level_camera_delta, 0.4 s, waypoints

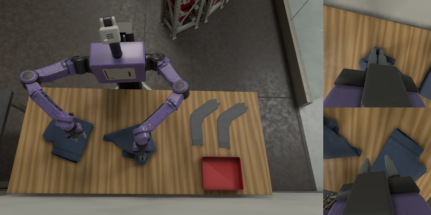R -450 1292 247, 11 97 -24, -91 0 -41, 44. L -66 1266 126, 0 87 -49, -100 0 0, 8. Base. Camera 2274, 3 94 33, 100 -4 0

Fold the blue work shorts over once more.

R500500500500501500500 L577500485503501499496 B500500500
